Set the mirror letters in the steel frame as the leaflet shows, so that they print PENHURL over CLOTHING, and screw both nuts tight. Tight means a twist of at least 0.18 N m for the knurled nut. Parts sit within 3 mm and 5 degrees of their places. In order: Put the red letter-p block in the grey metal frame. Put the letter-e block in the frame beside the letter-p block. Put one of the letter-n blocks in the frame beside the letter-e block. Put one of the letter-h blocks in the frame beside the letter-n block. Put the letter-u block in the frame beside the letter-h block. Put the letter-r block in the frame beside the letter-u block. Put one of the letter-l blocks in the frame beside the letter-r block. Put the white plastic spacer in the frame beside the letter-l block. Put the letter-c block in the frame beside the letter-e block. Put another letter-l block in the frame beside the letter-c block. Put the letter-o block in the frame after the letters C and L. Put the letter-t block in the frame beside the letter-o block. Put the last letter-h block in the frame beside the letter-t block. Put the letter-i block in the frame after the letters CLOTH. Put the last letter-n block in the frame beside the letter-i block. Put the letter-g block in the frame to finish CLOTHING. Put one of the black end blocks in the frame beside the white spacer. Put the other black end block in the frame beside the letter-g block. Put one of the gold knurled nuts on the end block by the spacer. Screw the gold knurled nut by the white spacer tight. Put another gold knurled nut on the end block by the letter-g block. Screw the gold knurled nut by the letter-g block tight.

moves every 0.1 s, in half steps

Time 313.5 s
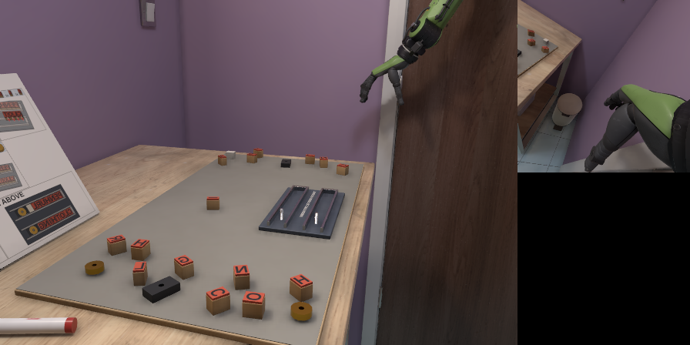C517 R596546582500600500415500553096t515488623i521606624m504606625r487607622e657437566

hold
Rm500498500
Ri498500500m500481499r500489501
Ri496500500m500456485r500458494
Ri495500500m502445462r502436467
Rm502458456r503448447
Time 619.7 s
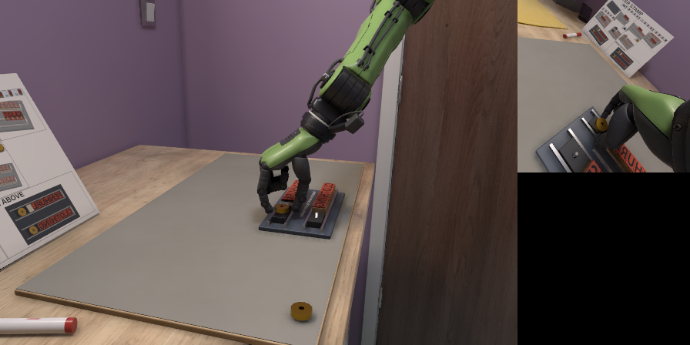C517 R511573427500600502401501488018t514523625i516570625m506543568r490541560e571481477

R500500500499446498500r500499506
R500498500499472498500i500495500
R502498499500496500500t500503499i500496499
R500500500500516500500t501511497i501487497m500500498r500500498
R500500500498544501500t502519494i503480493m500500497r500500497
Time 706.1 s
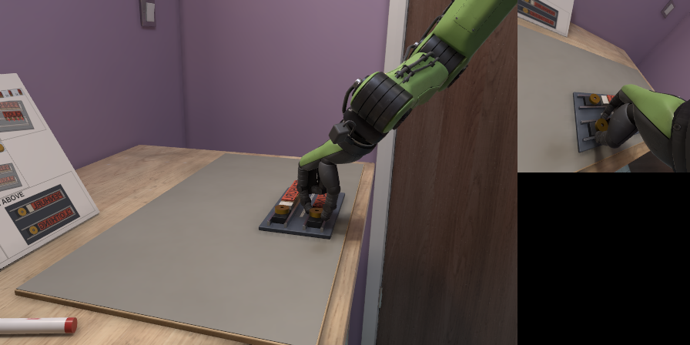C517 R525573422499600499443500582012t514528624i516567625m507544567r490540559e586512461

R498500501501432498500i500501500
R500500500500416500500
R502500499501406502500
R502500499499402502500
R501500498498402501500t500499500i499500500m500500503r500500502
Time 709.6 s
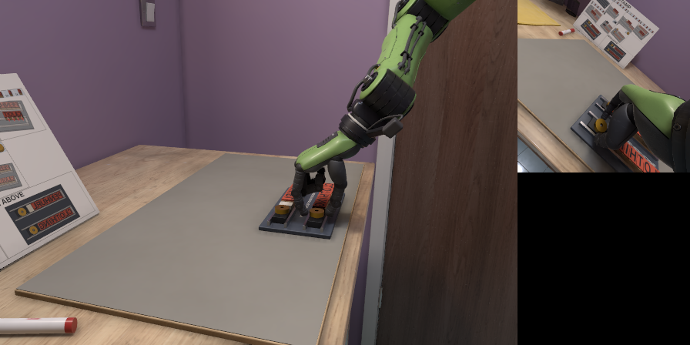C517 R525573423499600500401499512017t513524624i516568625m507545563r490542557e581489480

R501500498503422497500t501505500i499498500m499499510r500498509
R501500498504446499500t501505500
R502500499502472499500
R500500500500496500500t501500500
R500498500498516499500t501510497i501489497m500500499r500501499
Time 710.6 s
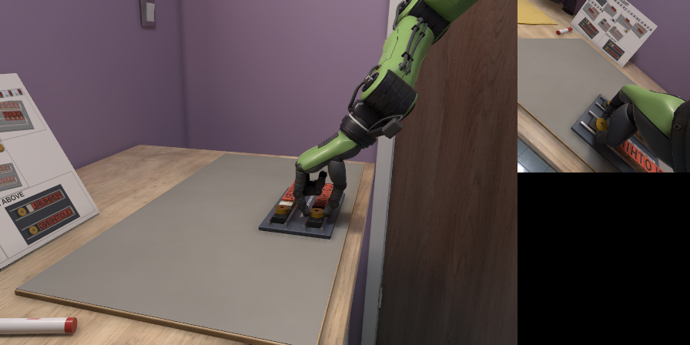C517 R525573423499600499403500523009t514530624i516564625m506543570r490540562e584495477

R498500499499596498500t504519494i502484495m500500497r500500497
R498498501500590500500t504521493i502482494m500500497
R498498501502578499500t503515496i501487496m500500498
R498498501502554501500t501504499i501496499m500500501r500500501
R499500502501528502500t501499500i501501500m500500502
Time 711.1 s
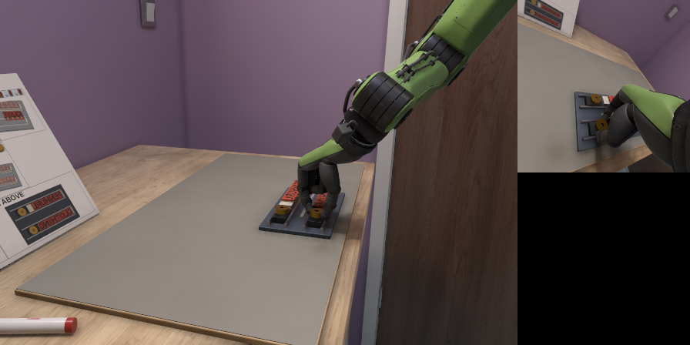C517 R525573422499600500442500581009t513530624i515564625m506543566r490540559e586512460

R501500502500504500500t501498500i501503500
R501500502501482498500t501497500i500503500r500500501
R499500502501456498500
R498500501500432500500
R500500500500414500500
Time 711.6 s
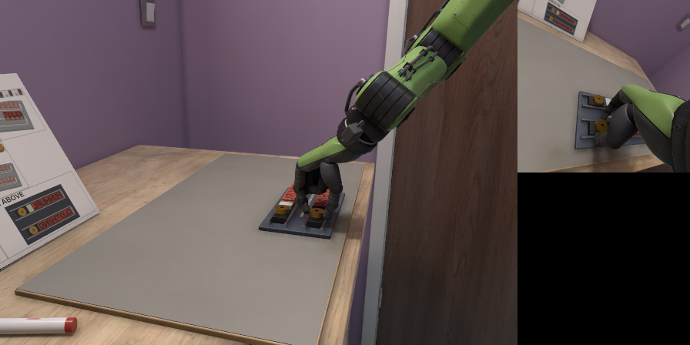C517 R525573423500600500424500565015t514525624i516567625m506543568r490540561e586508466

R502500499501406502500
R502500499499402502500m500500501
R501500498498402501500t501499500i500501500m500500502r500500503
R503500497501410498500i499502500m500500505r500500504
R501500498503422497500t501504500i499497500m500500506r500500505
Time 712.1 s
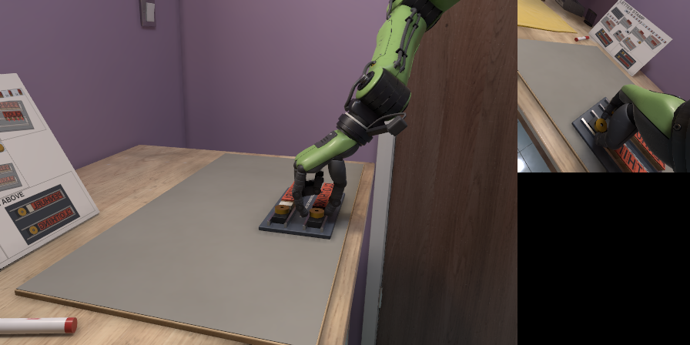C517 R525573423500600501401500488016t514525624i516569625m506543570r490540563e578484481

R502500499504446499500i499497500r500500503
R502498499502472499500
R500498500500496500500t500499500i500499500m500501500
R500500500498516501500t501507498i501491498m500501498r500500498
R500500500496544501500t502516495i503483495m500500497r500500497
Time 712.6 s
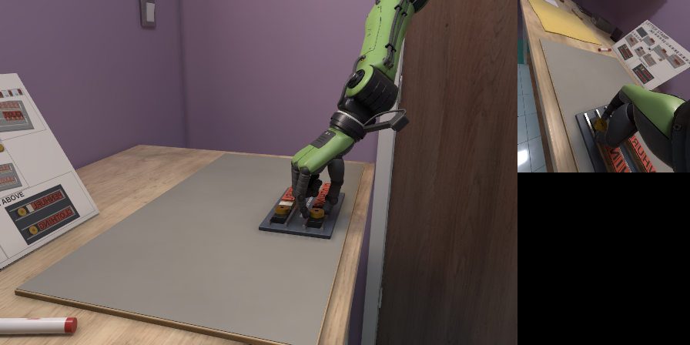C517 R525573423500600502405501467011t515529624i515566625m506544574r490540566e574478482

R502500499494568502500t503523492i504477491m500500497
R500500500496586501500m500500497r500500497
R499500498498594501500t503522493i503478492m500500497r500500497
R499498498500598500500t503524491i503477491m500500497
R499498498501596498500i503478492m500500497r500500497
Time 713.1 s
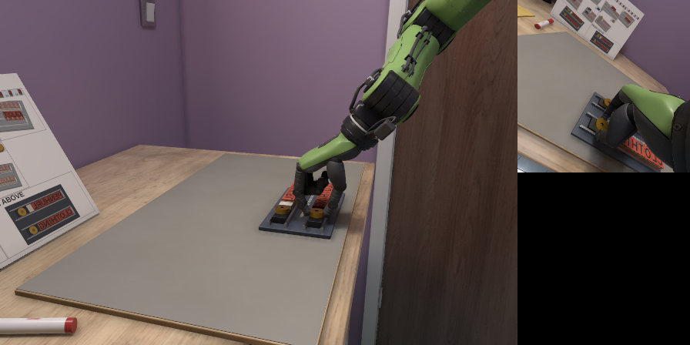C517 R525573423500600499408500540008t515531623i515564624m506544569r490540561e586500474

R498498501501590498500t503521493i504479493m500500497
R498498501500578500500t503519494i503481494m500500497r500501497
R498498501501552502500t503516495i503483495m500500497
R499500502501530502500t504514496i502485495r500501498
R499500502t504513497i502487496m500501498r500501498
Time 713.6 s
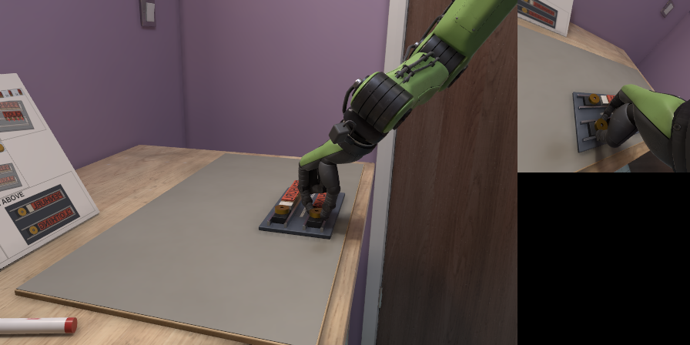C517 R526573422499600499444500583009t514530624i516564625m507544564r490541557e586512460

Rt503512497i501489497
Rt503511497i501491497m500501499r500501499
Rr500501499
Rt502507498i501494498r500501500
R498500501500492500500t500502500i500498500r500499500
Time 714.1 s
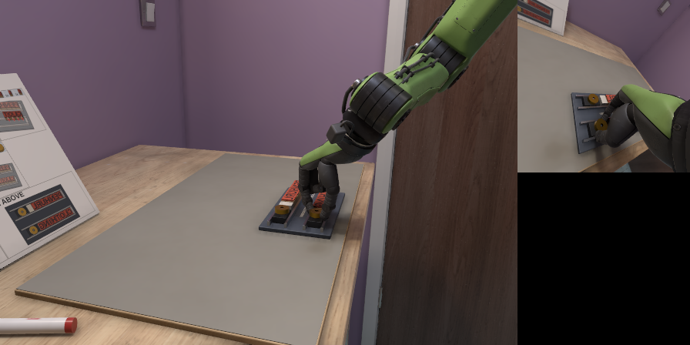C517 R525573423499600499445500584010t514529624i516564625m507545563r490543556e585513459

R498500501499480498500t500499500i500501500
R498500501499456498500t500498500i500502500r500499500
R500500500499432498500t500497500i500504500
R502500499500414500500i500503500
R502500499501406502500t500498500
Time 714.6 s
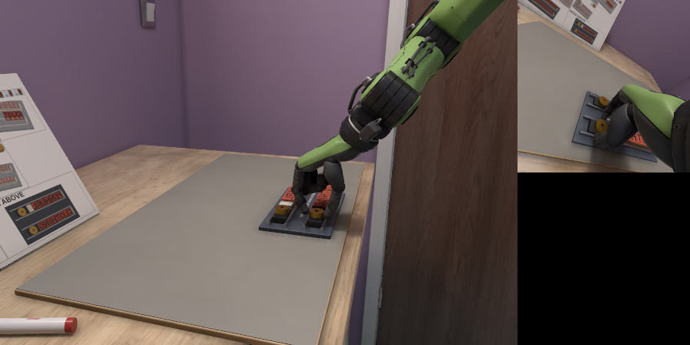C517 R525573423500600500411500545016t514525624i515568625m507545563r490542556e586504470

R502500499501402502500t500499500
R501500498500404500500t500499500m500499504r500499504
R501500498501410498500i500501500m500499506r500499505
R501500498501422498500t501505500i500497500m500499511r500499510
R502500499501446498500
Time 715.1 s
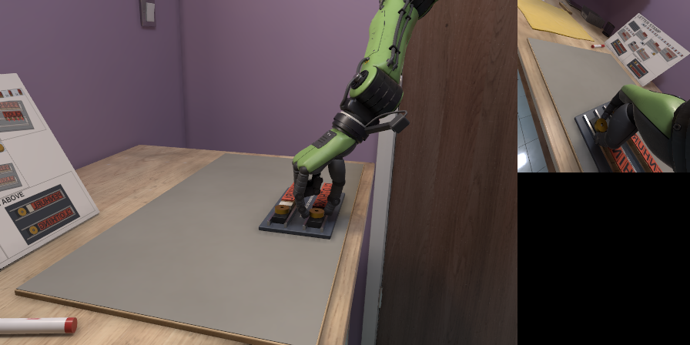C517 R525573423500600501405501470014t515527624i515567625m507543571r490540563e576480482

R502500499502472499500
R500500500500496500500t501500500i500501500r500500501
R500500500498518501500t501511497i501489497m500500498r500500498
R500500500496544501500t501516495i502484495m500500497r500500497
R500500500496568501500t501513496i502488497m500500497r500500497
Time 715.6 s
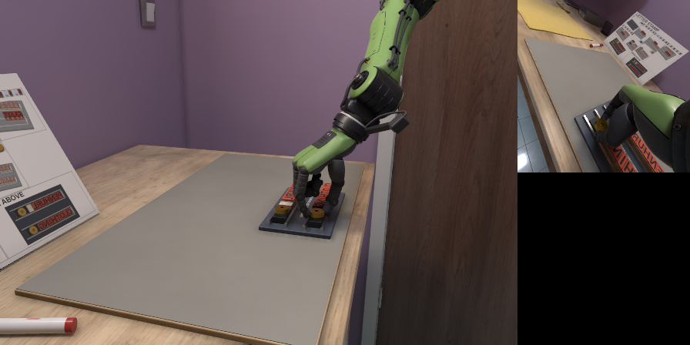C517 R525573423500600500402500483009t514530624i515564624m507544572r490540564e576481482

R500500500497586503500m500500497r500500497
R499498498500594500500m500500497r500500497
R499498498502596499500t503513496m500500497r500500497
R498498499499596498500t504516496i501487496m500500497r500500497
R498498501500590500500t504518495i501484495m500500497r500501497
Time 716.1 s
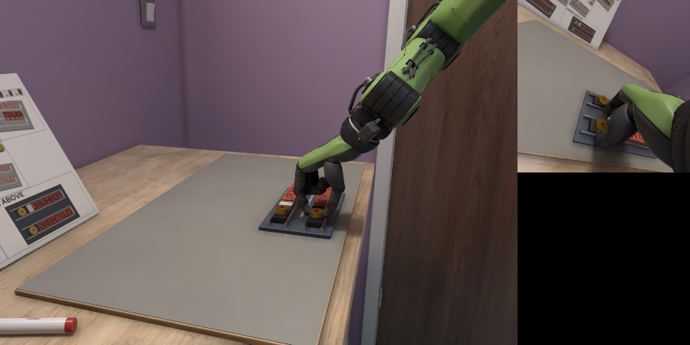C517 R525573422500600499421501561009t514530624i516564625m507544567r490540559e586505469

R499498502500578500500t503513496i501488496r500500499
R499498502502554501500t501504499i501497499m500500501r500500501
R499498502502528501500t500499500i501501500m500500502
R501498502500504500500t501498500i501503501
R501500502500482500500i500502500r500500501
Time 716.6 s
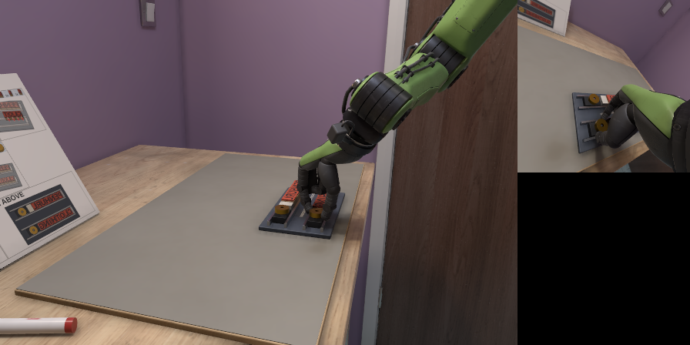C517 R525573422499600499443500582012t514527624i517566625m507544568r490540560e585513460

R499500502501454498500
R498500501501432498500
R500500500500416500500t499501499
R502500499499406502500
R502500499499402502500
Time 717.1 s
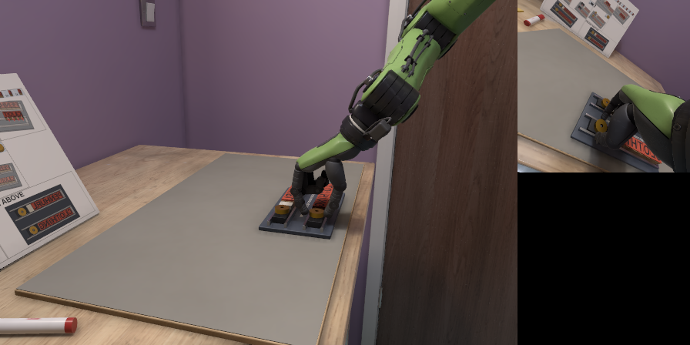C517 R525573423499600500404499529013t514527623i516567625m507544568r490540560e585500474

R501500498500402500500
R501502498501408498500i500499500
R501500498503420497500t501497501i499498501m499500506r500500506
R502500499503446497500
R502498499502472499500i499497500
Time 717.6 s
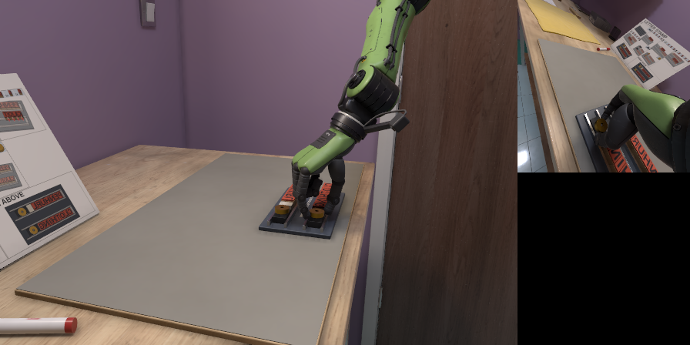C517 R525573423500600502406501465015t514524624i515566626m506543573r490540566e574478482

R502500499500496500500t501508499i500493498m500500501r500500501
R502500499498516501500t502521494i502481493m500500497r500500497
R502500499496544501500t504531489i505472488
R501500502494568502500t503526491m500500497r500500497
R500498500496586501500t503525491i505474490m500500497r500500497
